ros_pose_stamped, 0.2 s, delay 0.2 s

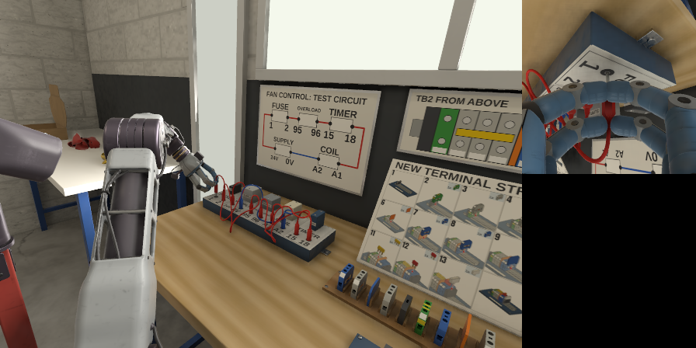R 824 411 879, 46 -51 -73, 76 65 2, 0, tips 19 -6 130, 18 3 130, -18 9 131, -18 -10 130. Base. Camera 247 -312 1246, 72 62 -32, 66 -75 5
pose: {position: {x: 0.8245, y: 0.4112, z: 0.8788}, orientation: {x: 0.392, y: 0.842, z: -0.145, w: 0.341}}
gripper: {position: 0.0000}
thumb: {thumb_x: 0.0186, thumb_y: -0.0060, thumb_z: 0.1300}
index: {index_x: 0.0184, index_y: 0.0033, index_z: 0.1302}
middle: {middle_x: -0.0184, middle_y: 0.0086, middle_z: 0.1307}
ring: {ring_x: -0.0184, ring_y: -0.0096, ring_z: 0.1305}
base: {forward: 0.0000, left: 0.0000, turn_left: 0.000}

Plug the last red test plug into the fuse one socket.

pose: {position: {x: 0.8245, y: 0.4112, z: 0.8593}, orientation: {x: 0.391, y: 0.843, z: -0.145, w: 0.341}}
thumb: {thumb_x: 0.0185, thumb_y: 0.0129, thumb_z: 0.1150}
index: {index_x: 0.0184, index_y: -0.0257, index_z: 0.1041}
middle: {middle_x: -0.0184, middle_y: -0.0204, middle_z: 0.1057}
ring: {ring_x: -0.0184, ring_y: 0.0194, ring_z: 0.1065}
